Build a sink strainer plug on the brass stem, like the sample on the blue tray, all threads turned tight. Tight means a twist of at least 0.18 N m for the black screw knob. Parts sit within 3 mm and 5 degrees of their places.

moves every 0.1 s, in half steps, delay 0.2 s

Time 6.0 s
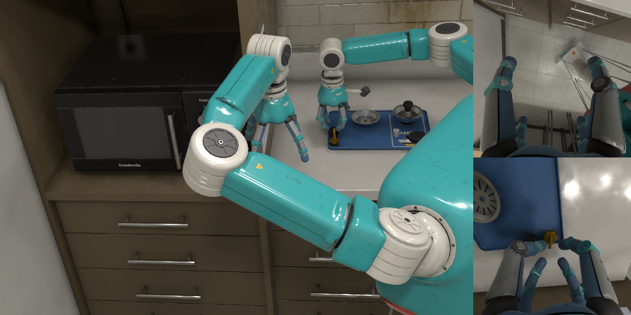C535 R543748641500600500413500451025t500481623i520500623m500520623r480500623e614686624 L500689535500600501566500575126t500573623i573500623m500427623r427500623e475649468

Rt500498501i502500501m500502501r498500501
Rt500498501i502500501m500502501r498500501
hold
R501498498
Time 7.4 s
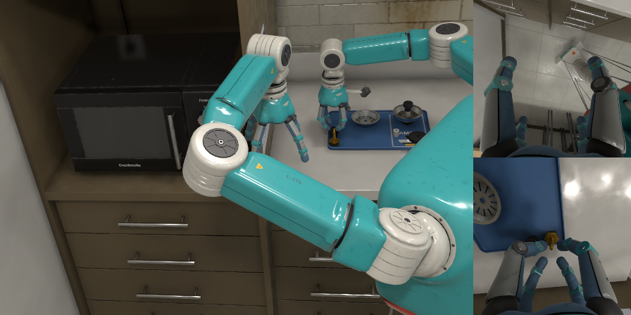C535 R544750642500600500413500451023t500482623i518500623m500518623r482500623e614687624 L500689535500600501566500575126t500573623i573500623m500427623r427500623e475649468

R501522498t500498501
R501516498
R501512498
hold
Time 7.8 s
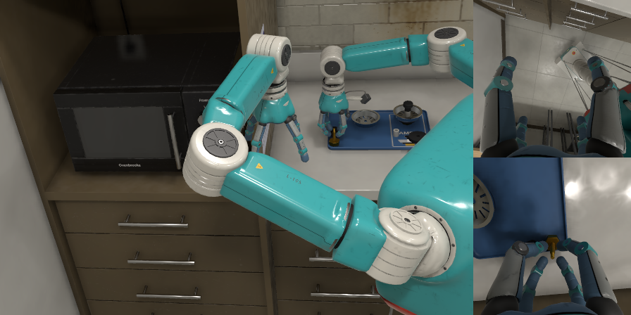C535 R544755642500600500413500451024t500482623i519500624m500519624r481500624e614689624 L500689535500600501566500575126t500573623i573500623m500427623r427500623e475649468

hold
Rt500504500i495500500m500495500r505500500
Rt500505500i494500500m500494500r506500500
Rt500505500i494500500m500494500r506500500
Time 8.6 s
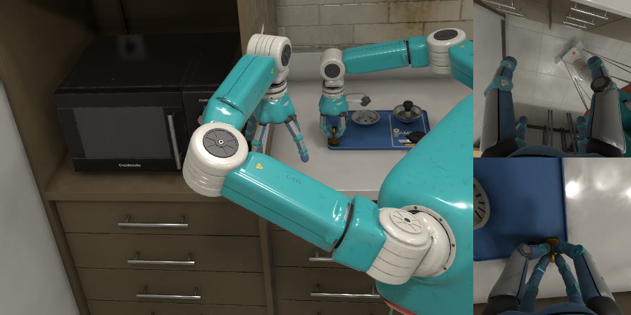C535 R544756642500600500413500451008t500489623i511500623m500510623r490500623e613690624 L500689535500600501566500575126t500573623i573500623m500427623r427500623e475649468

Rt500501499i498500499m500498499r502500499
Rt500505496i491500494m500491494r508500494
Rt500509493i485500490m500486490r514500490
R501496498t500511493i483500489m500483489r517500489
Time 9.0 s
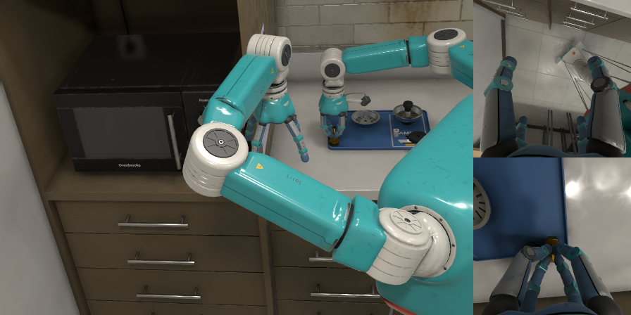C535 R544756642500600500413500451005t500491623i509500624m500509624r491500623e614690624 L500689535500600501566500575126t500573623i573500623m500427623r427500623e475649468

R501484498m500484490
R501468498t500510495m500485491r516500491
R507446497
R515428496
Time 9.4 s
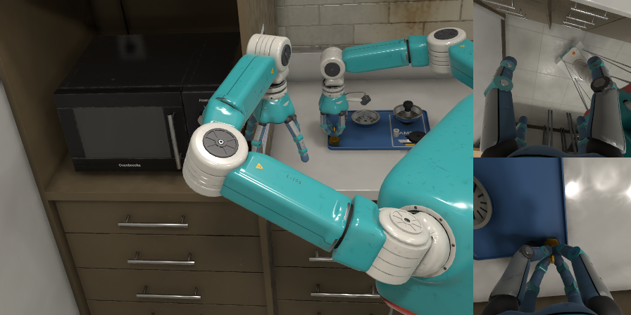C535 R544753642500600500413500451003t500492622i508500623m500508622r492500622e614689624 L500689535500600501566500575126t500573623i573500623m500427623r427500623e475649468

R533430494e538456509
R551448489e556466510
R564492488e563488507
R564534488
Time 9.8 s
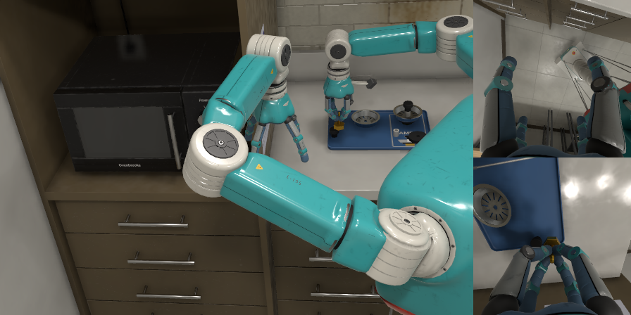C535 R550740640500600500413500451003t500492623i508500623m500508623r492500623e622681626 L500689535500600501566500575126t500573623i573500623m500427623r427500623e475649468

R558560489
R545560492
R529544493
R517526497
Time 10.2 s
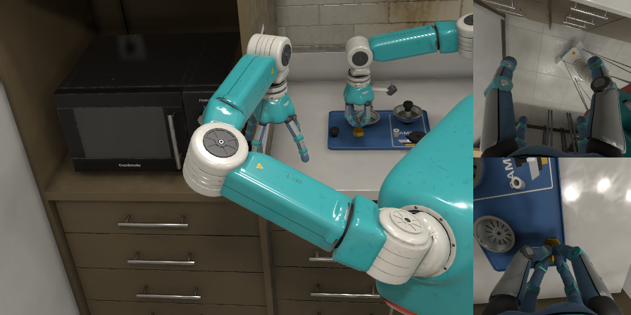C535 R563751638500600500413500451003t500492623i508500623m500508623r492500623e633684627 L500689535500600501566500575126t500573623i573500623m500427623r427500623e474649468

R508512498
R504504498
R501502498
R501502498
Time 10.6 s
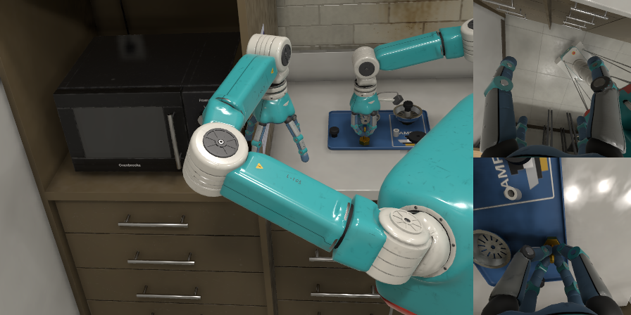C535 R565755638500600499413500451003t500492623i508500623m500508623r492500623e635685627 L500689535500600501566500575126t500573623i573500623m500427623r427500623e475649468

hold
hold
hold
hold
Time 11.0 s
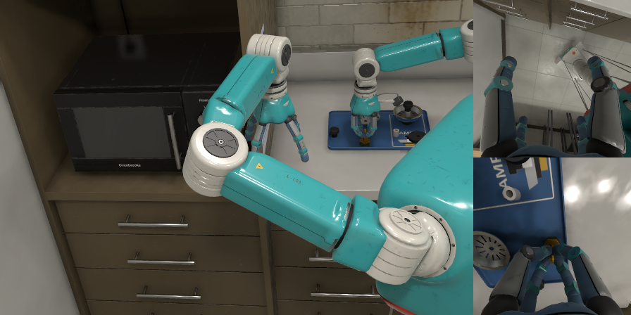C535 R565756638500600499413500451003t500492623i508500623m500508623r492500623e635686627 L500689535500600501566500575126t500573623i573500623m500427623r427500623e475649468

hold
hold
hold
Rt500505497i492500495m500492496r508500495
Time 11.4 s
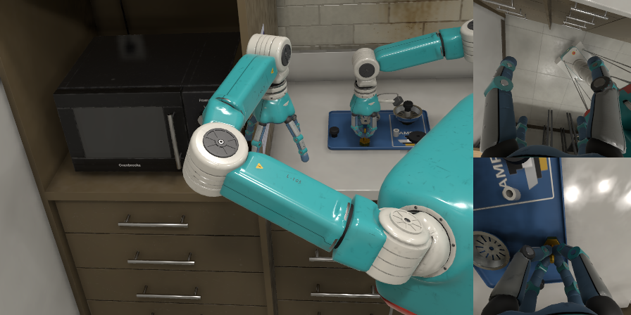C535 R565756638500600499413500451003t500492623i508500623m500508623r492500623e635686627 L500689535500600501566500575126t500573623i573500623m500427623r427500623e475649468

Rt500499500i499500500m500499500r501500500
Rt500498500i501500500m500501500r499500500
Rt500498500i502500500m500503500r497500500
Rt500497499i503500499m500504499r496500499
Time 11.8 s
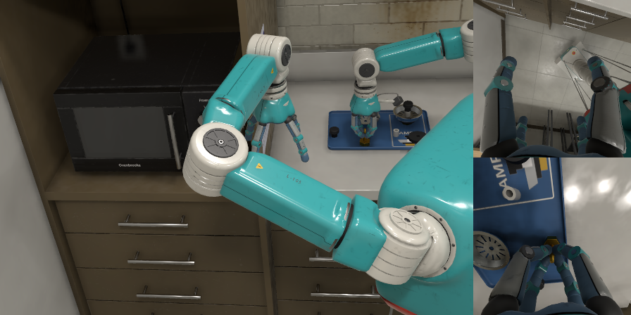C535 R565756638500600499413500451006t500490623i510500624m500509623r491500623e635686627 L500689535500600501566500575126t500573623i573500623m500427623r427500623e475649468

Rt500494500i508500500m500507500r492500500
Ri507500500
Rm500505500
Rt500498500m500503500r498500500
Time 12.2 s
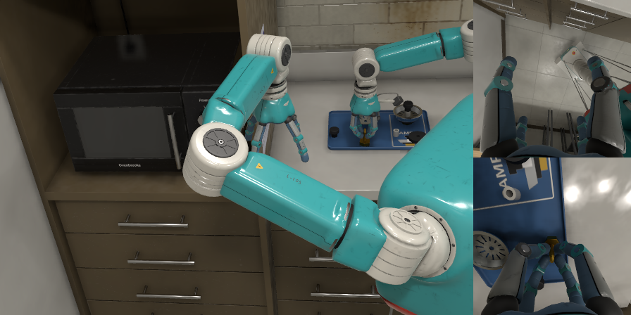C535 R565756638500600499413500451017t500484623i515500623m500515623r484500623e635686627 L500689535500600501566500575126t500573623i573500623m500427623r427500623e475649468

hold
R503492499t500497500i503500500m500503500r497500500
R503484499500498500500m500503500
R504474498t500495500i505500500m500505500r495500500
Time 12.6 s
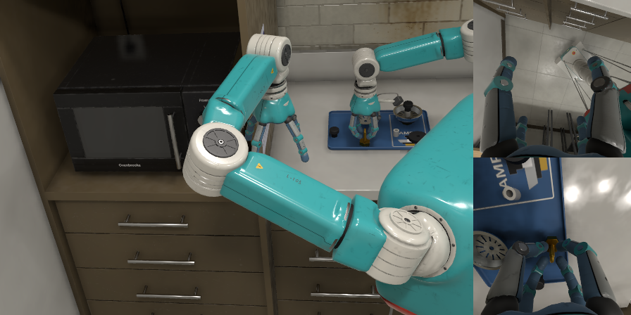C535 R565756638500600499413500452023t500482623i518500623m500518623r482500623e635686627 L500689535500600501566500575126t500573623i573500623m500427623r427500623e475649468

R508462498500498500500
R523452499500496500500t500495500i505500500m500505500r495500500
R543452498i504500500
R562464499500496500500t500495500i505500500m500506500r495500500
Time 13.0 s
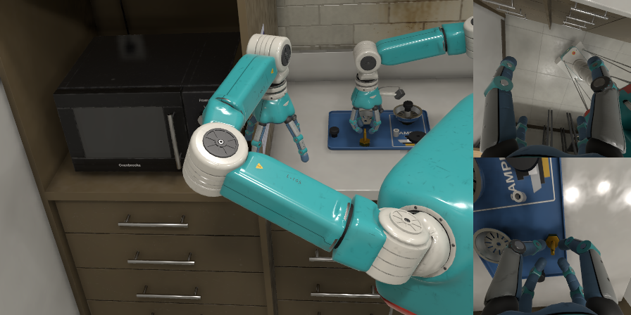C535 R567748638500600500414500450033t500477623i523500623m500523623r477500623e638682626 L500689535500600501566500575126t500573623i573500623m500427623r427500623e475649468

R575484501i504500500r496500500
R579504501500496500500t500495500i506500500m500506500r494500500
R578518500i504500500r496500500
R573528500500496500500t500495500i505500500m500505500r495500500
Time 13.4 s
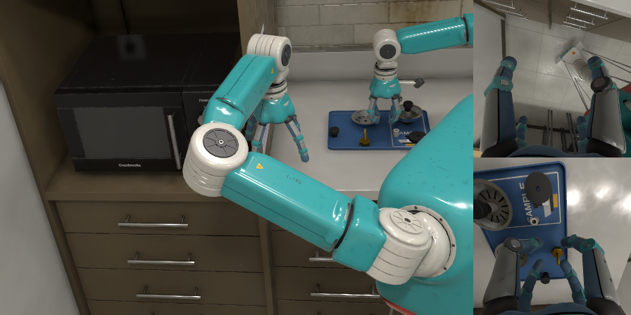C535 R582745639500600500415500447044t500472623i528500623m500528623r472500623e652677624 L500689535500600501566500575126t500573623i573500623m500427623r427500623e475649468

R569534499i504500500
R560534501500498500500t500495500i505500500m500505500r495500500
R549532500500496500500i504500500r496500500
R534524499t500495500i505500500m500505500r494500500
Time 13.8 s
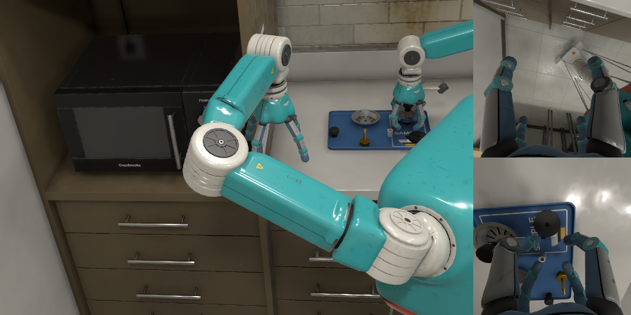C535 R597752639500600500416500446054t500466623i533500623m500534623r467500623e664675620 L500689535500600501566500575126t500573623i573500623m500427623r427500623e474649468

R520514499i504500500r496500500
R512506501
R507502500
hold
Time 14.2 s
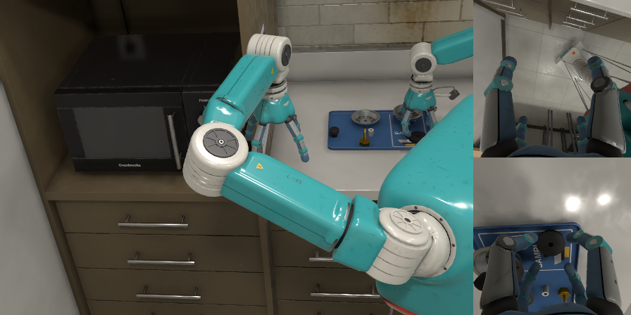C535 R603756639500600500417500444063t500462623i538500623m500538623r462500623e667674618 L500689535500600501566500575126t500573623i573500623m500427623r427500623e474649468

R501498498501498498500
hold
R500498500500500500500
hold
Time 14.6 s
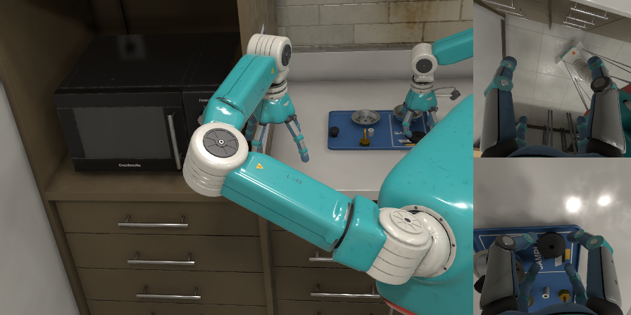C535 R603757639500600500417500444063t500462623i538500623m500538623r462500623e667675618 L500689535500600501566500575126t500573623i573500623m500427623r427500623e475649468

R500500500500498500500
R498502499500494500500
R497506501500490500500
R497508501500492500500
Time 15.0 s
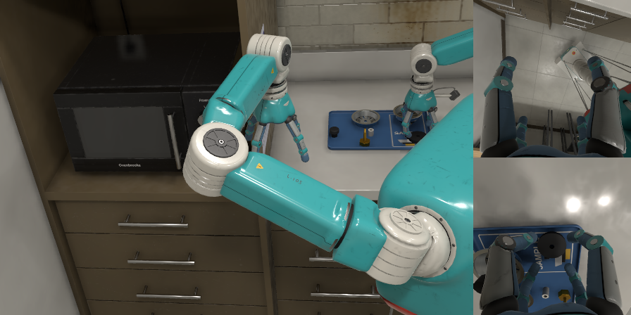C535 R603757639500600500418500442063t500462623i538500623m500538623r462500623e666675618 L500689535500600501566500575126t500573623i573500623m500427623r427500623e475649468

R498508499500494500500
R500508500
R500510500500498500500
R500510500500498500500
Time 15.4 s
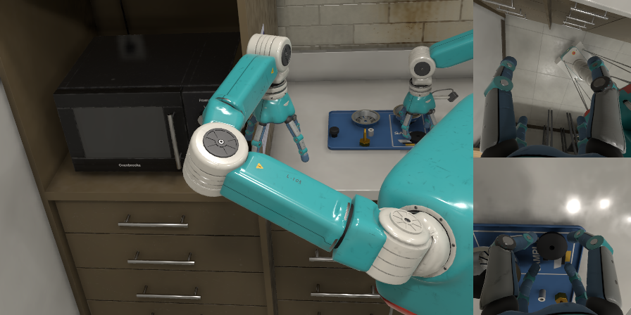C535 R602760639500600500421500438063t500462623i538500623m500538623r462500623e666676619 L500689535500600501566500575126t500573623i573500623m500427623r427500623e475649468

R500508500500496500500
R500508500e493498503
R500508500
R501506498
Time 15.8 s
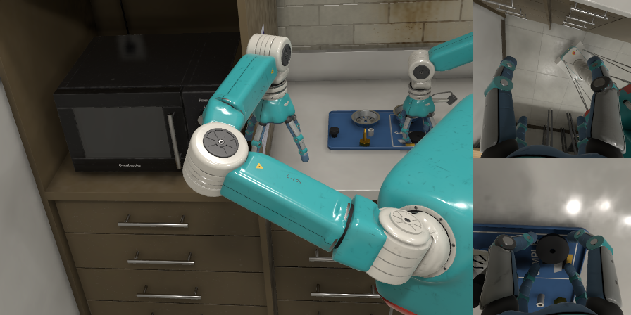C535 R602762639501600500423500437063t500462623i538500623m500538623r462500623e664677620 L500689535500600501566500575126t500573623i573500623m500427623r427500623e475649468

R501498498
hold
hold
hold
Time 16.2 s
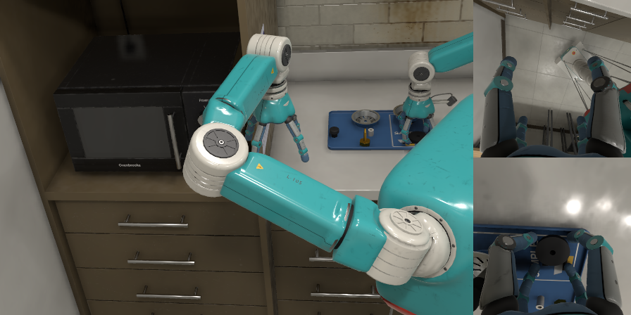C535 R602763640500600500423500437063t500462623i538500623m500538623r462500623e664677620 L500689535500600501566500575126t500573623i573500623m500427623r427500623e475649468

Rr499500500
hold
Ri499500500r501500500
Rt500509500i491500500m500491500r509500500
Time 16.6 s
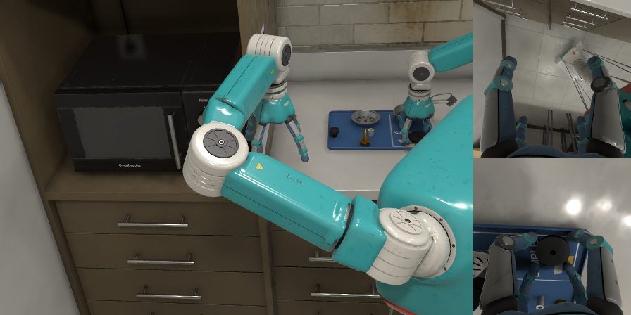C535 R602763639500600500423500437063t500462623i538500623m500538623r461500623e664677620 L500689535500600501566500575126t500573623i573500623m500427623r427500623e475649468

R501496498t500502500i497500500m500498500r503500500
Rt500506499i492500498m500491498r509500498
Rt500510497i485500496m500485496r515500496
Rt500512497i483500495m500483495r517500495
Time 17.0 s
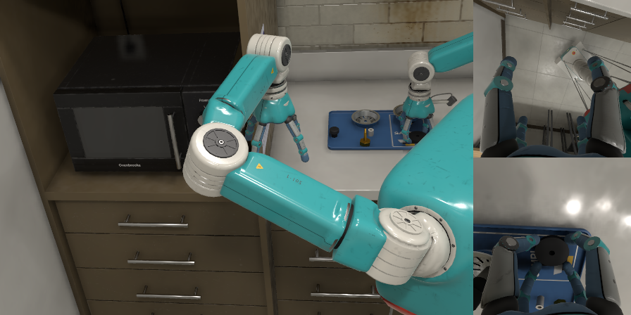C535 R602763639500600500423500437054t500466623i533500623m500533622r467500623e664677620 L500689535500600501566500575126t500573623i573500623m500427623r427500623e475649468

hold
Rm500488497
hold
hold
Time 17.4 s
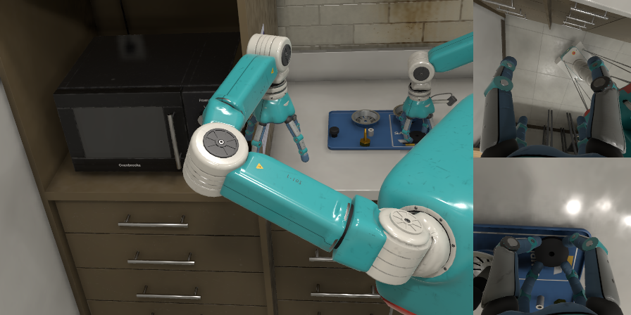C535 R602763639500600500423500437046t500470622i529500622m500529622r471500622e664677620 L500689535500600501566500575126t500573623i573500623m500427623r427500623e475649468

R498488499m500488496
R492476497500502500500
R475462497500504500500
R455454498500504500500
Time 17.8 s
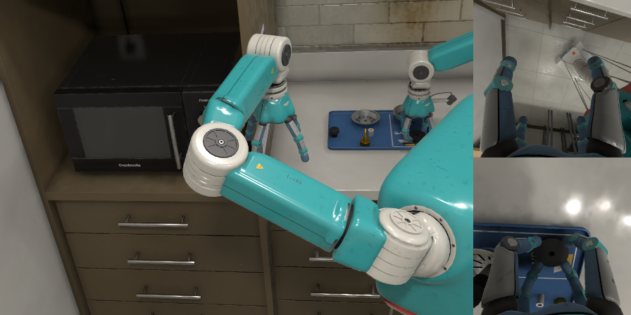C535 R601760639500600500422500437046t500470622i529500622m500529622r471500622e664676620 L500689535500600501566500575126t500573623i573500623m500427623r427500623e475649468

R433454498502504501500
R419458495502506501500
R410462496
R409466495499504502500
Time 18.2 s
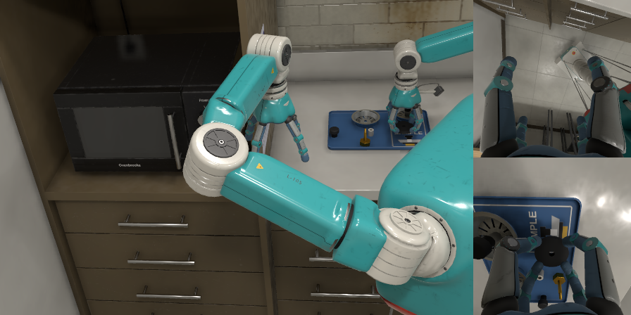C535 R587751639500600500420500440046t500470622i529500622m500529622r471500622e656677623 L500689535500600501566500575126t500573623i573500623m500427623r427500623e475649468

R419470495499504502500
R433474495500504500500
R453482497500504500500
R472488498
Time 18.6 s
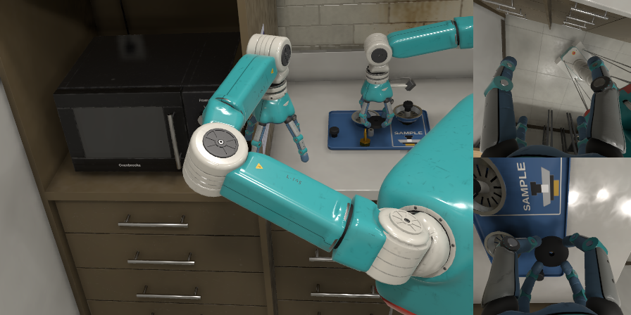C535 R569745638500600500418500442046t500470622i529500622m500529622r471500622e640680626 L500689535500600501566500575126t500573623i573500623m500427623r427500623e475649468

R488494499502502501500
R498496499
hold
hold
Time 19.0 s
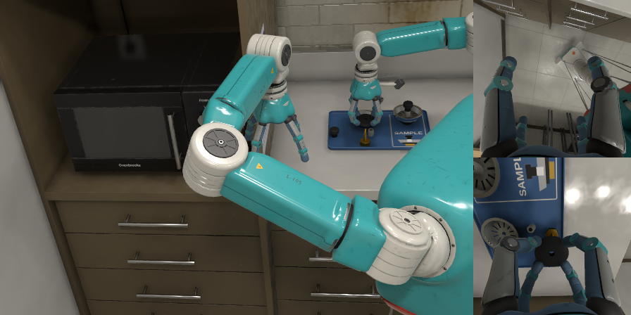C535 R565744638500600500417500444046t500470622i529500622m500529622r471500622e637681626 L500689535500600501566500575126t500573623i573500623m500427623r427500623e475649468

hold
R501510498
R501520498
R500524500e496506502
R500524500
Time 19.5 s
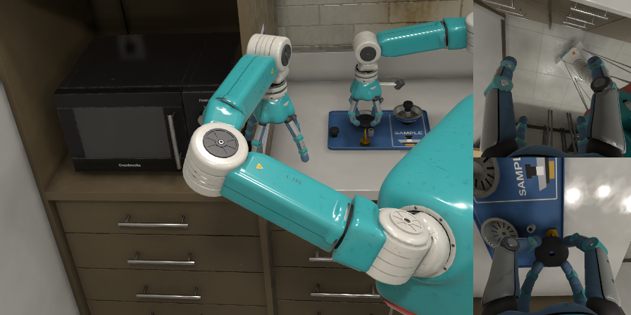C535 R565746638500600500417500444046t500470622i529500622m500529622r471500622e637682626 L500689535500600501566500575126t500573623i573500623m500427623r427500623e475649468

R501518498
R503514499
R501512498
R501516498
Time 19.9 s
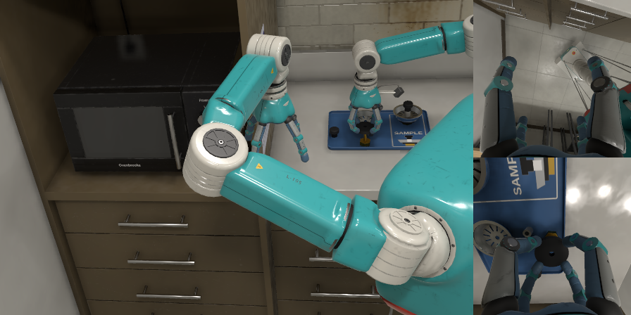C535 R565751638500600500417500444046t500470622i529500622m500529622r471500622e636683627 L500689535500600501566500575126t500573623i573500623m500427623r427500623e475649468

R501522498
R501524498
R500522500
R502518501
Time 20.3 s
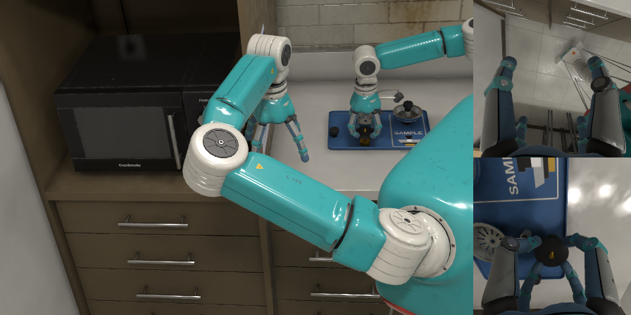C535 R565756638500600500417500444046t500470622i529500622m500529622r471500622e635686627 L500689535500600501566500575126t500573623i573500623m500427623r427500623e475649468

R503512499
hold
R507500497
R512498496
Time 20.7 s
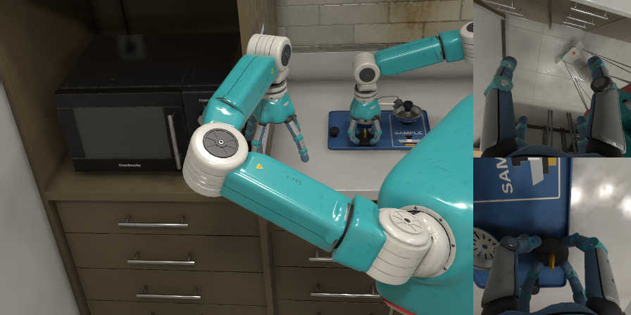C535 R565760638500600500417500444046t500470622i529500622m500529622r471500622e635687626 L500689535500600501566500575126t500573623i573500623m500427623r427500623e475649468

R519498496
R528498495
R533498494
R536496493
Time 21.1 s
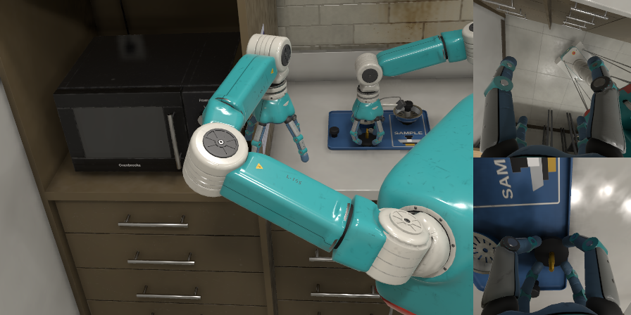C535 R568760637499600500417500444046t500470622i529500622m500529622r471500622e639687626 L500689535500600501566500575126t500573623i573500623m500427623r427500623e475649468

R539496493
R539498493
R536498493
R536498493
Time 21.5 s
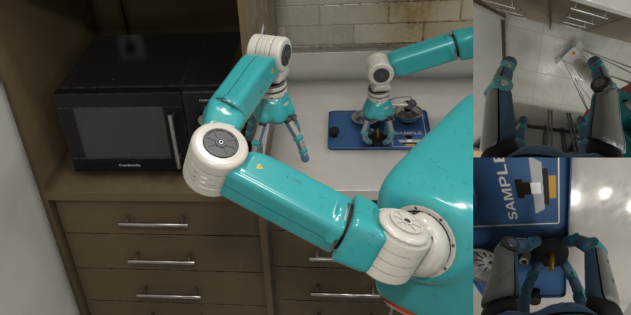C535 R576760636499600500417500444046t500470622i529500622m500529622r471500622e646684625 L500689535500600501566500575126t500573623i573500623m500427623r427500623e475649468

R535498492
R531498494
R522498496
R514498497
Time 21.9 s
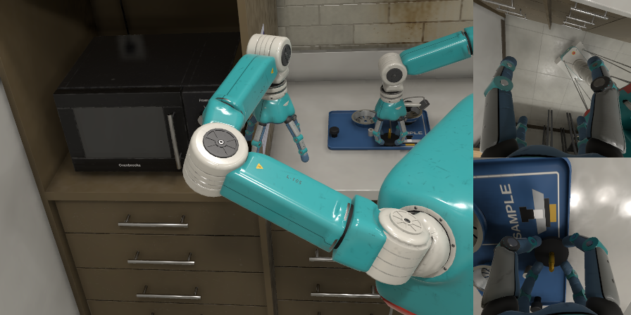C535 R583760635499600500417500444046t500470622i529500622m500529622r471500622e652682624 L500689535500600501566500575126t500573623i573500623m500427623r427500623e475649468

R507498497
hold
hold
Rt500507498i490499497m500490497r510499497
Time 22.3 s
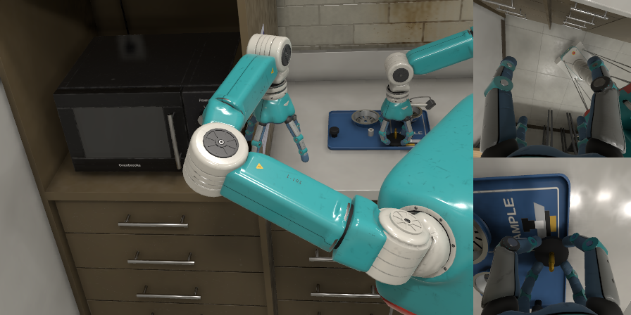C535 R586760634499600500417500444046t500470622i529500622m500529622r471500622e654682624 L500689535500600501566500575126t500573623i573500623m500427623r427500623e475649468

Rt500502499i496500499m500497499r503500499
Rt500499500i501500500m500501500r499500500
Rt500498500i502500500m500502500r498500500
Rt500497500i503500500m500503500r497500500
Rt500497500i503500500m500503500r497500500
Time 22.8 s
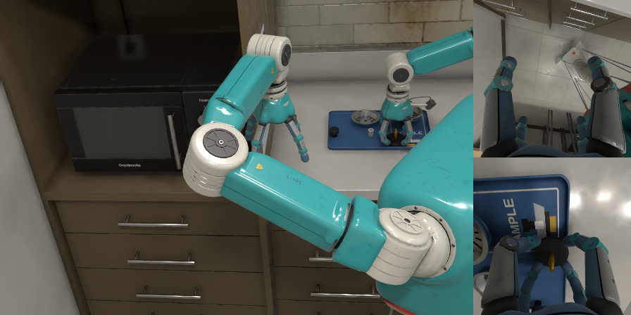C535 R586760634499600500417500444049t500468622i531500622m500530622r469500622e654682624 L500689535500600501566500575126t500573623i573500623m500427623r427500623e475649468

Ri503500500m500504500r497500500
Rt500498501i503500501m500504501r497500501
R500494500t500495501i506500501m500506501r495500501
R500484500r495500501
R502470501t500496500i504500500m500504500r496500500
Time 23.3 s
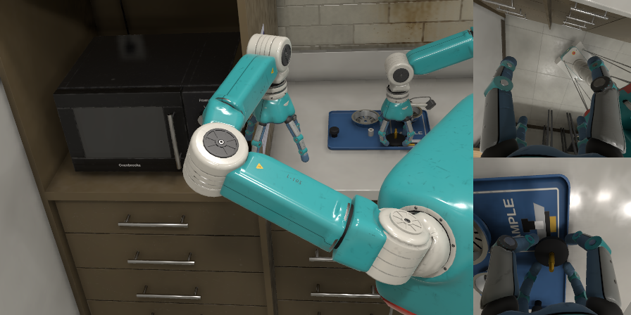C535 R586759635499600500417500444059t500463623i536500623m500536623r464500623e654682624 L500689535500600501566500575126t500573623i573500623m500427623r427500623e475649468

R497450508t500496500i505500500m500505500r495500500
R490436522e493472500
R476450549t500495500i505500500m500505500r495500500
R465476575i504500500m500504500r496500500
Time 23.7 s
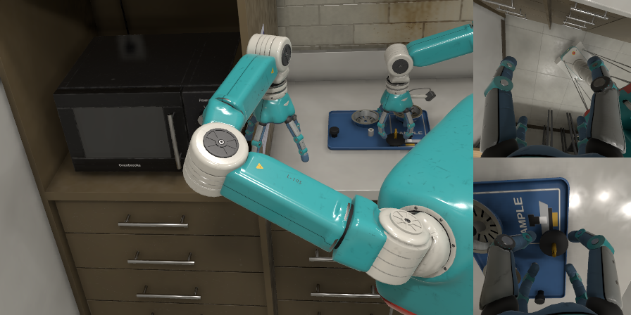C535 R584750637499600500417500444070t500458623i541500623m500541623r459500623e654677623 L500689535500600501566500575126t500573623i573500623m500427623r427500623e475649468

R460508586t500495500i505500500m500506500r494500500
R458526585m500504500r496500500
R465534575500500500500t500495500i505500500m500506500r495500500
R471530563i504500500m500504500
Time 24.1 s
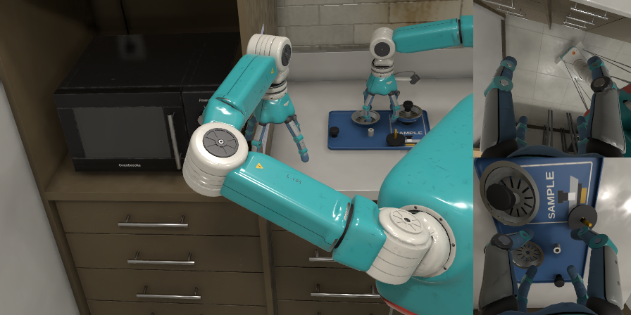C535 R576750655500600500417500444080t500453623i546500623m500547623r453500623e641682626 L500689535500600501566500575126t500573623i573500623m500427623r427500623e474649468

R479522544t500495500i506500500m500505500r494500500
R489510526m500504500
R495504514r497500500
R498500506
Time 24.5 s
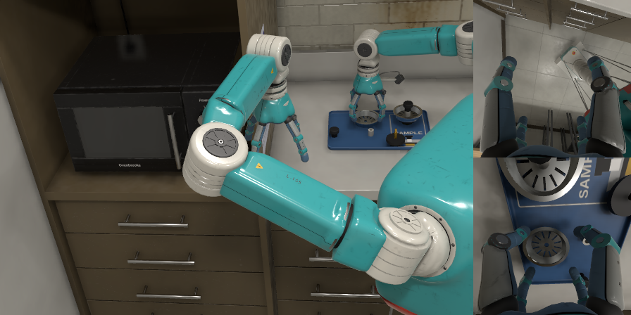C535 R571756666500600500417500444091t500448623i552500623m500552623r448500623e631688626 L500689535500600501566500575126t500573623i573500623m500427623r427500623e475649468

hold
hold
hold
R503502499
R503508502
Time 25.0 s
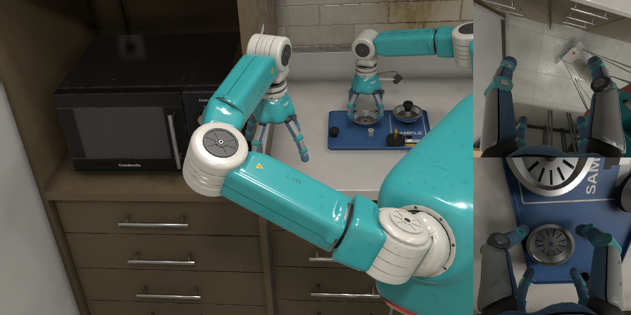C535 R570756667500600500417500444093t500447623i553500623m500553623r447500623e630688626 L500689535500600501566500575126t500573623i573500623m500427623r427500623e474649468

R502516501
R502522501
R503518499
R501510498
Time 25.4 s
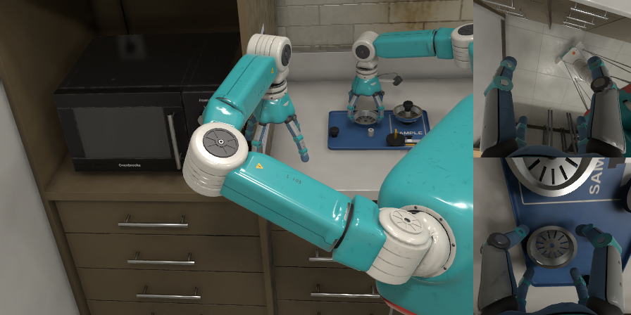C535 R570759667500600500417500444093t500447623i553500623m500553623r447500623e629690626 L500689535500600501566500575126t500573623i573500623m500427623r427500623e474649468

R501504498
hold
hold
Rt500506500i496500500m500496500r504500500
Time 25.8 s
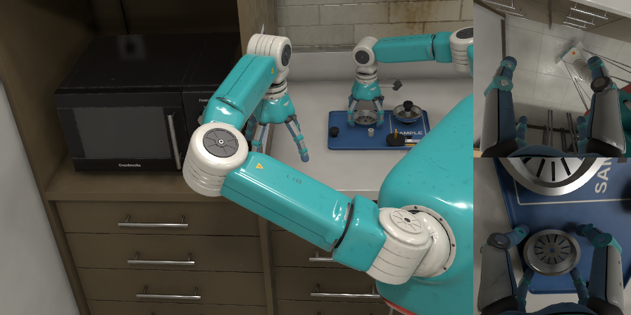C535 R570762667500600500417500444093t500447623i553500623m500553623r447500623e629691626 L500689535500600501566500575126t500573623i573500623m500427623r427500623e474649468

Rt500514500i488500500m500488500r512500500
Rt500512500i488500500m500488500r512500500
Ri488500500m500488500r512500500
Rt500494500i499500500m500498500r501500500
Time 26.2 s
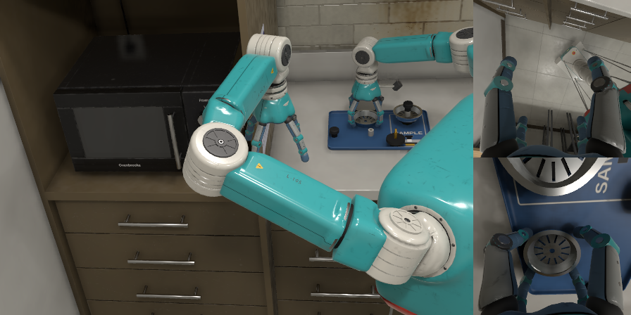C535 R570762667500600500417500444075t500457623i544500623m500545623r456500623e629691626 L500689535500600501566500575126t500573623i573500623m500427623r427500623e474649468

Rt500495500i499500500m500497500r501500500
R501494498i498500500
R502486497t500505499i492500499m500492499r507500499
R505474493
